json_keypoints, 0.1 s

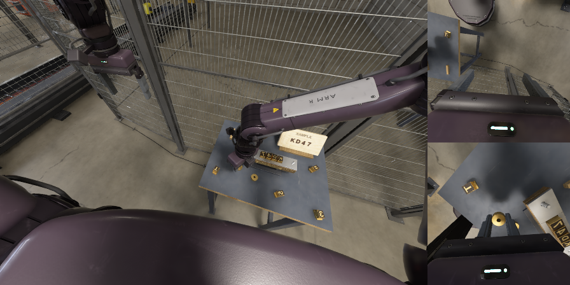R 398 -39 77, 0 0 -100, 74 -67 0, 29. L 461 356 337, 0 0 -100, 0 100 0, 110. Base. Camera 126 16 622, 56 11 -82, 19 -98 0
{"right": {"points": [398.3, -38.3, 196.8, 380.2, -22.3, 76.8, 416.4, -54.9, 76.8]}, "left": {"points": [461.6, 356.1, 456.7, 461.4, 420.9, 336.6, 461.4, 290.9, 336.8]}, "base": [0.0, 0.0, 0.000]}

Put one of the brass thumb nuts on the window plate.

{"right": {"points": [424.6, -51.4, 220.7, 414.7, -49.2, 100.7, 433.9, -54.7, 100.6]}, "left": {"points": [461.5, 356.0, 456.3, 461.4, 420.9, 336.3, 461.3, 290.9, 336.4]}}
